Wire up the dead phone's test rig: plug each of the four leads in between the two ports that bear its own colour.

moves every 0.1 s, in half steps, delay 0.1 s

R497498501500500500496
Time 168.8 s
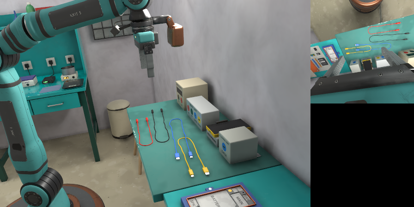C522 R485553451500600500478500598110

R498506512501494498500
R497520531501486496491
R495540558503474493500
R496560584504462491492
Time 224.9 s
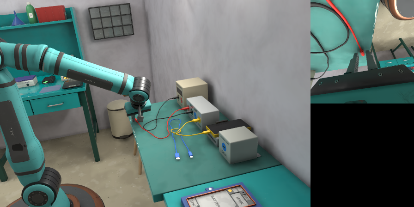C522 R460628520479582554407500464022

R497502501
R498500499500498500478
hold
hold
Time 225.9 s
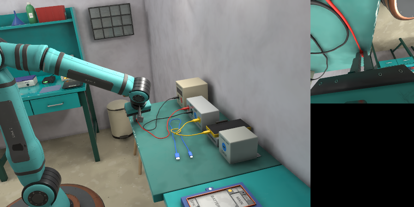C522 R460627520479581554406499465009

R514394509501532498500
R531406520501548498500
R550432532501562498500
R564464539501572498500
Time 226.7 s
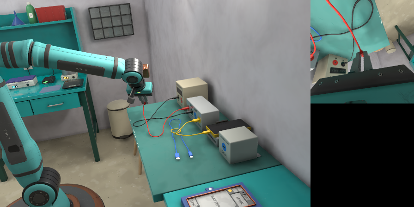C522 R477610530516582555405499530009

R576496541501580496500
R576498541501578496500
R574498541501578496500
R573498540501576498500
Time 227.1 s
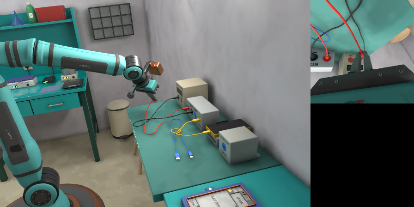C522 R489610537538582542426499568009

R570498537501574498500
R570504537499572497500
R571516533499568497500
R564528528500558496500
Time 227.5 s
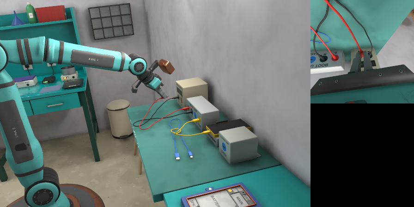C522 R500611542552582524459500591009

R553542518501542498500
R537540510501528498500
R525532503501516498500
R513520500
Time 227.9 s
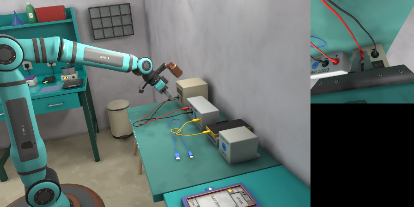C522 R507617545556582514476500597009

hold
R500502500500502500500
R500500500
hold
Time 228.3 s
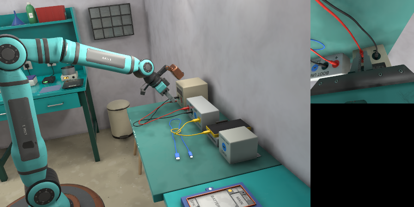C522 R509619545557582512479500598009

hold
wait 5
R505496493
R511496489
R514496490
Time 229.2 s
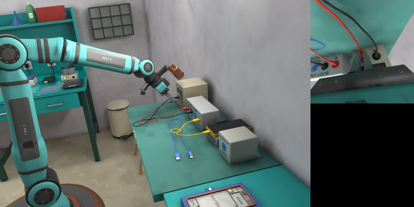C522 R509619545556582512479500598009

R515496495
R517496500
R519496501
R523496502
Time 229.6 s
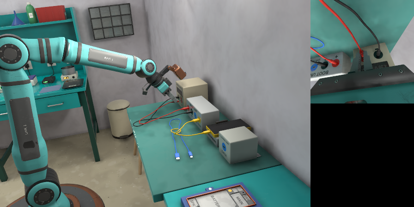C522 R511619544556582512479500598009

R525496503
R524498505
R522498504
R518498503
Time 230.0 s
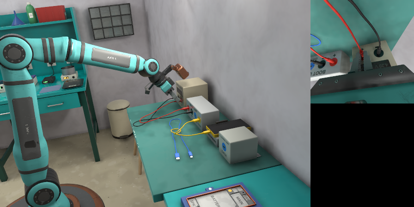C522 R515619545556582512479500598009

hold
hold
R506498500
R501498498
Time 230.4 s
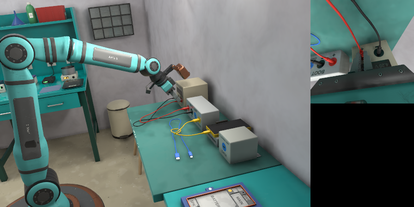C522 R515619545555583512479500598009

R498498499
R496496499
hold
hold
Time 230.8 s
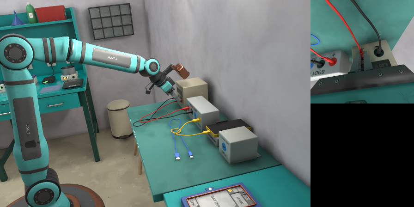C522 R515619545556582512479500598009

R497498497501500498515
hold
R497498497500500500500
hold
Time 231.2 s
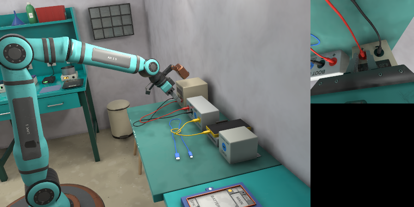C522 R515619545556582512479500598024

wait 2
R487478495499506502500
R477458487499514504500
R471446457500530506500
R474448420500544506503
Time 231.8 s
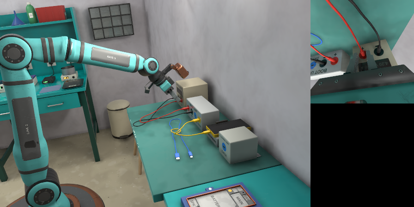C522 R513616544556583509483500599024

R485462386502556507500
R498478363500562506503
R504490352500564506500
R508496347500566504500
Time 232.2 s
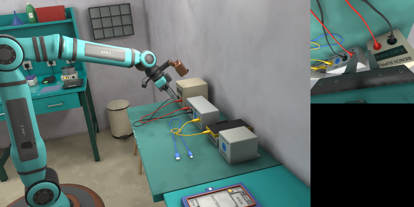C522 R511610526553585494512499599029

R507496345500566504500
R507498345500566504504
R504498346500566504500
R504498346500566504500
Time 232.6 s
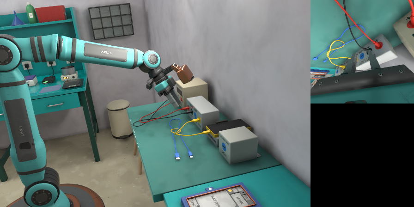C522 R513610502545586477547499589033

R504498348500566504500
R504498348500566504504
R506498348501566503500
R505500350501568503500
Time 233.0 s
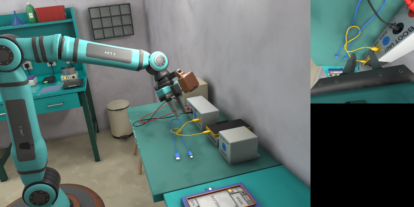C522 R513610481534588466572499570037

R504504352503568503500
R502508358503568503500
R501524383506562502500
R500532415506554502503
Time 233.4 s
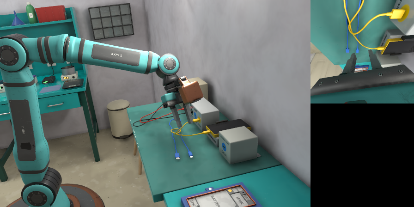C522 R514611458518589458592500539037

R498534448506538502500
R498528471504526501500
hold
R498508495
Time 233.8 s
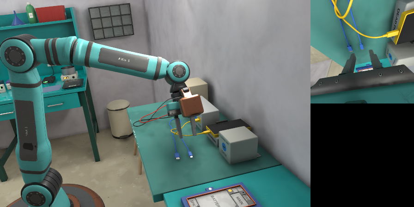C522 R514616446506591458599500514040

R498502499
R497500501500502500500
hold
hold
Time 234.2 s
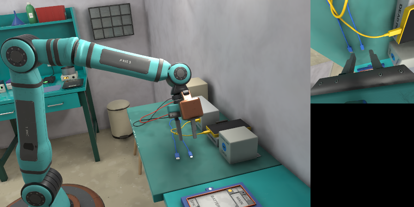C522 R514617446505591458599500511040

hold
R498498499
hold
R500508496500500500490
R500526489
R501544481500500500484
R501556475
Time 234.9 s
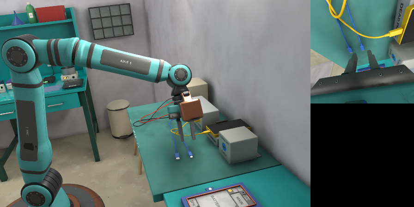C522 R515620445505591458599500511023

R500554477
R501542481
R499526487
R498512493498498499500
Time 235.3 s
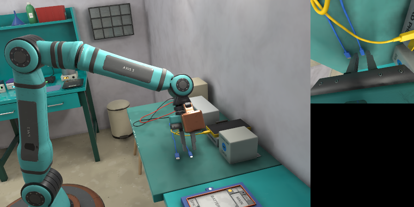C522 R515627441505591458599500511023

hold
hold
R497498501500500500477
hold
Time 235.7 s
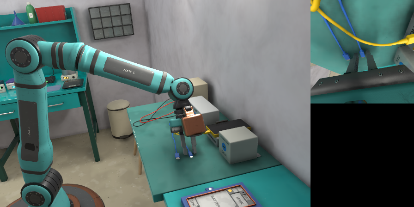C522 R515629440505590458599500512023

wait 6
R499498502
hold
hold
R499474502500496500500
R499446504500488500500
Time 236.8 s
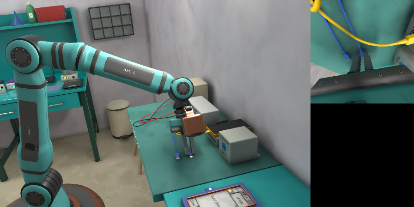C522 R515629441505591458599500512011

R500408511500474500500
R500388522500462500500
R503406548500446500500
R502436574501432498500
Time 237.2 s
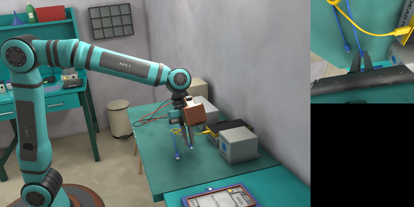C522 R516616443511591459596500526011

R504470593501422498500
R502486603501418498500
R502494608501418498500
R501496611501416498500
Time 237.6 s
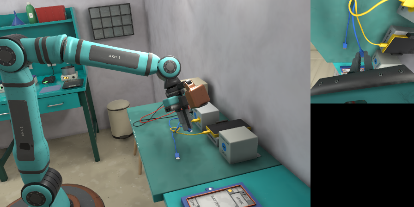C522 R516610457527591467577501563011

R501498611501416498500
R500498613503416499500
R498500613502416501500
R498500613502416501500
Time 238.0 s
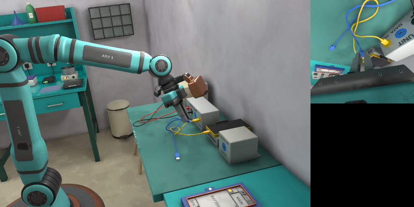C522 R517610474539590482541501591011

R499504611503418499500
R504510604503422499500
R515528580503436499500
R524544556503452499500
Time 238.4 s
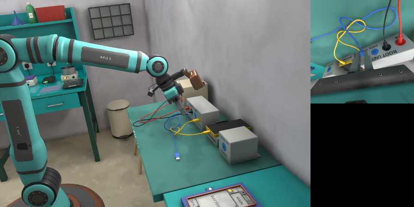C522 R517611490542591498502501600011

R527546531502468501500
R522536517
R512520507500490500500
hold
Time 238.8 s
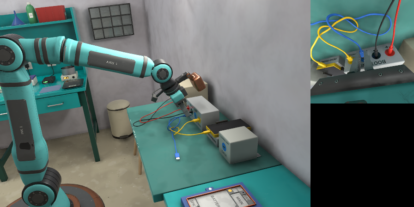C522 R521618497541591509480500598011

hold
hold
hold
hold
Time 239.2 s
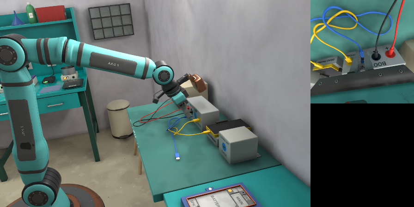C522 R521619497541591509478500598011

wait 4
R503498497
R510498495
R514498497
R515498499
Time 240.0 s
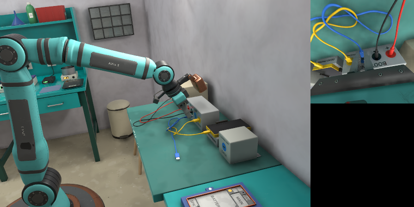C522 R522619497541591509478500598011

R516496502
R518496503
R519496505
R519496505
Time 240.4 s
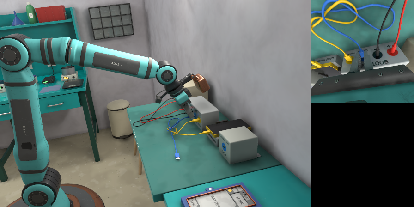C522 R525619497541591509478500598011

R516496504
hold
R514498503
hold
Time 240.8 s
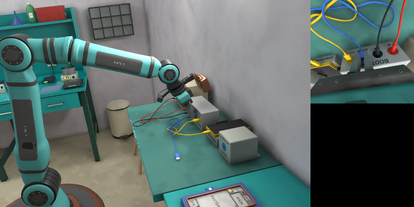C522 R526619497539592508478500598011

hold
R506498502
R502498501
R498498499
R496498499
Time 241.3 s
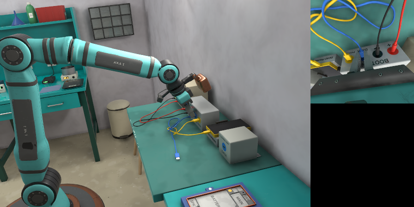C522 R526619497540591509478500598011

hold
hold
hold
R497496501501500498514
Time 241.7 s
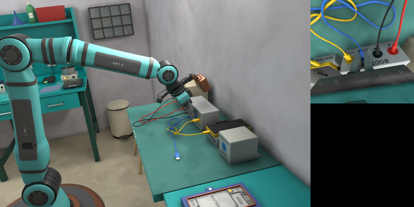C522 R526619497541591509478500598011

hold
hold
R498498499
R498498499
hold
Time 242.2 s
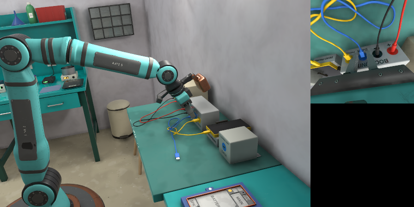C522 R525619497542590509478500598025

hold
R489476496500508500500
R480456490500516500503
R469446474500534500500
R463450452500552500500
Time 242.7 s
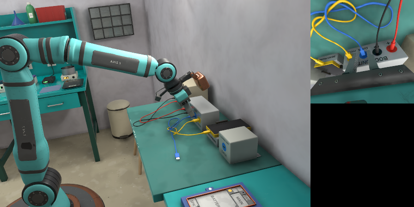C522 R523614496542590506486500599028

R463466433500568500500
R463480422500576500503
R465492416498578499500
R466498415498580499500
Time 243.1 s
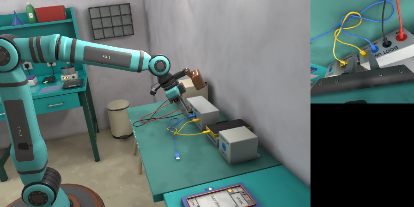C522 R517610484541591490524499597031

R466498415498580499500
R464496414498580499504
R461496415498580499500
R461496415498580499500
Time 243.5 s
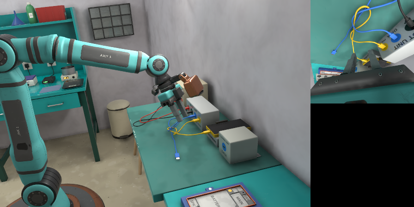C522 R512610471533590473563499577035

R461498417498580499500
R461498417497580501504
R462502419497580501500
R464506425497578501500
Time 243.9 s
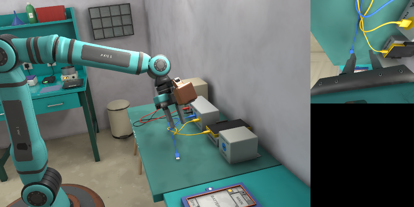C522 R506610458519590462590499543039

R471514436497568501500
R478522449497558501500
R487524467497540501500
R491518479500526500500
